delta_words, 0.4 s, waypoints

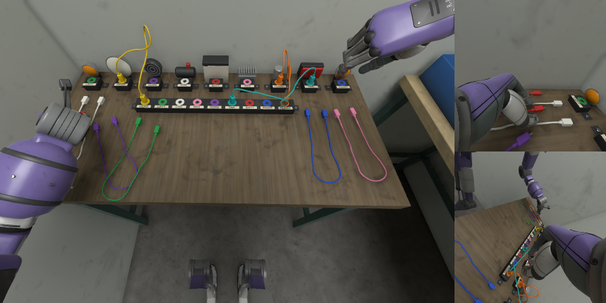R 241 238 303, -5 92 40, -99 0 -13, 14, tips 15 26 124, 15 68 125, 6 43 74, -10 40 66. L -445 444 354, -7 74 67, 99 -1 12, 14, tips 15 -26 124, 15 -67 126, 6 -44 75, -10 -40 66. Base. Head 0 62. Camera 482, 0 88 47, 100 0 0

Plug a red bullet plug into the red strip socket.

R right 0 close 1t500500500i500500500m500500500r500500500 L left 15 down 18 away 17 tipaway 0 open 1t500500500i500501500m500500500r500500500
